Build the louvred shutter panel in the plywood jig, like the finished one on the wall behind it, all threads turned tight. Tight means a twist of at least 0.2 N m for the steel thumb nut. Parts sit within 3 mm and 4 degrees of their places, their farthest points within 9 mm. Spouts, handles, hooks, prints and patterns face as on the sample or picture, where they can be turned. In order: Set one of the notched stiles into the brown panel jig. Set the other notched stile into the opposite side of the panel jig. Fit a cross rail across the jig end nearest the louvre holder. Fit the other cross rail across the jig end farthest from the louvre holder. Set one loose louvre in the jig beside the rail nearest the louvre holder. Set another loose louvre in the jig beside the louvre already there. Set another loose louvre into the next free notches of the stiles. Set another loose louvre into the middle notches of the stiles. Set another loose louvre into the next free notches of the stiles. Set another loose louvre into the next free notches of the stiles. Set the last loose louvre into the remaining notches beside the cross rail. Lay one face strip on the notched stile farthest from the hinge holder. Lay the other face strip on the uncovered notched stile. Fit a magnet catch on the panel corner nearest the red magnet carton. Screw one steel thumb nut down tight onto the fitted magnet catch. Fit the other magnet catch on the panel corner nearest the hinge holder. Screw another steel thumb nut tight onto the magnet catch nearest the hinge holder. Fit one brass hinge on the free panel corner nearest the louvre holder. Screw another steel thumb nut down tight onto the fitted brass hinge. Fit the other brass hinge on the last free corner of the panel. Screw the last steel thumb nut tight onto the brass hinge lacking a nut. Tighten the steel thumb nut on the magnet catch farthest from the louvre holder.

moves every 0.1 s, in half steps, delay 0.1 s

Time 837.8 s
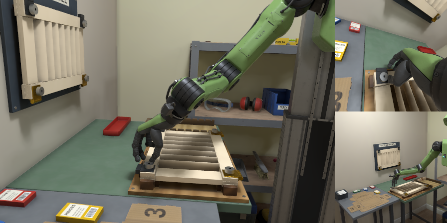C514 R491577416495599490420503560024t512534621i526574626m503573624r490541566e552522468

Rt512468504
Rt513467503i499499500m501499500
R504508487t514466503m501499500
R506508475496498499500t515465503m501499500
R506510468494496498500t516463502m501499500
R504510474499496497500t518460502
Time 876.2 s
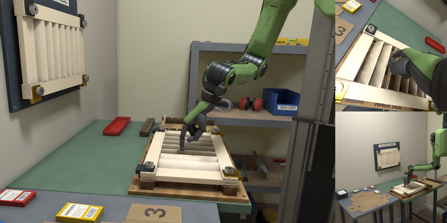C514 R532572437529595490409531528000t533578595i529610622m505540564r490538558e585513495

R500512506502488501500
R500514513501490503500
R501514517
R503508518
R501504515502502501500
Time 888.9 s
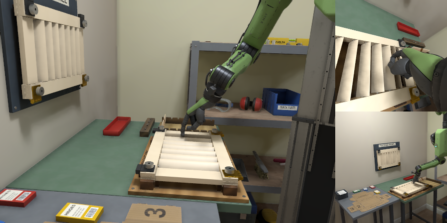C514 R534575471515598488422519559000t533578595i529610622m505540564r490538558e587501521

R501502509500498500500
R503504518499494502500
R505506525499490502500
R504510527500490500500
R503510524500490500500
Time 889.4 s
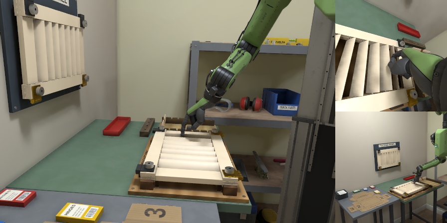C514 R535576475514598489419518555000t533578595i529610622m505540564r490538558e587498524

R502506520500490500500
R503502516500492500500
R503500516500494500500
R502498513500494500500
R501500511500494500500
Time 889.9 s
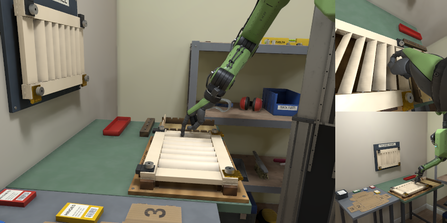C514 R535577480514598490414517549000t533578595i529610622m505540564r490538558e587494529

R500500506500494500500
R501500504500494500500
R503500505500494500500
R502498507500494500500
R500498506500494500500
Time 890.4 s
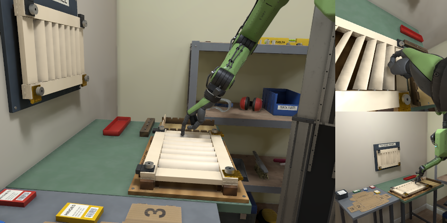C514 R536577482515599491412517544000t533578595i529610622m505540564r490538558e586492531

R500498506500494500500
R501498504500494500500
R501498504500494500500
R503498505500494500500
R502498507500494500500
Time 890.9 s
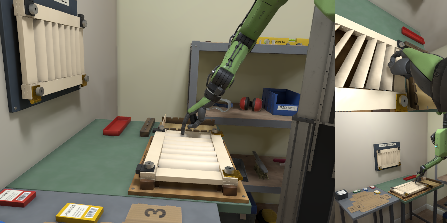C514 R536577483515599492409517539000t533578595i529610622m505540564r490538558e586489533

R501496509500490500500
R501494511500488500500
R501494511500486500500
R501494509500488500500
R503496505500492500500
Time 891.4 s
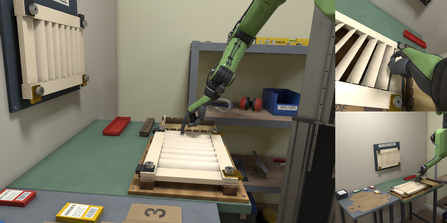C514 R536576486515599494406516529000t533578595i529610622m505540564r490538558e584485537

hold
R500500500
hold
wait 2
R500490500497500501500
R501476503
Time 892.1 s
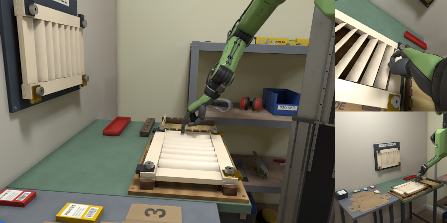C514 R536575486515599494405516527000t533578595i529610622m505540564r490538558e584484538

R506456506497500503500
R511438512497502503500
R519424512
R526422510503500499500
R527444507503498497500
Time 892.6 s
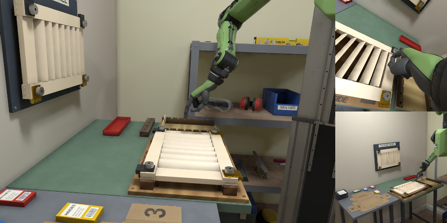C514 R539560489513599492405515527000t533578595i529610622m505540564r490538558e572467544

R522468505503498497500
R513486504
hold
hold
hold
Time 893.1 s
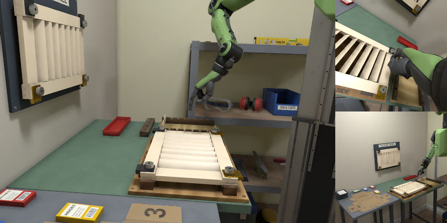C514 R543553490515599494405516526000t533578595i529610622m505540564r490538558e560455543

R500500500
Rt500494508i499500500m500499504r500499501
Rt497472524i497499501m500500522r500496514
Rt491444531i494497502m499526553r499509546
Rt485423520i494496502m499559555r498547561
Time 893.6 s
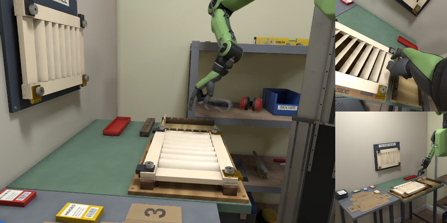C514 R543553490515599494405516526000t532562611i526609622m505538579r490534567e560455543

Rt486441507m499558535r498565546
Rt490462497r499558516
Rm500519499
Rr500513498
hold
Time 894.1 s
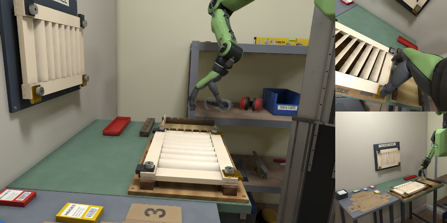C514 R543553490515599494405516526096t515489624i521606624m504602625r488603622e560455543

Rm500502500
hold
hold
hold
hold
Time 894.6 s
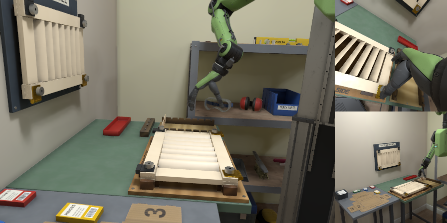C514 R543553490515599494405516526096t515488623i521606624m504606625r488607622e560455543

hold
hold
hold
hold
hold
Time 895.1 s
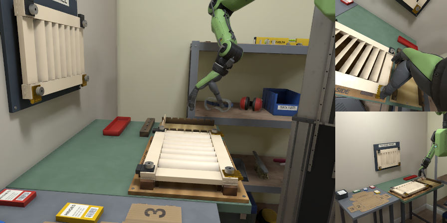C514 R543553490515599494405516526096t515488623i521606624m504606625r488607622e560455543

done
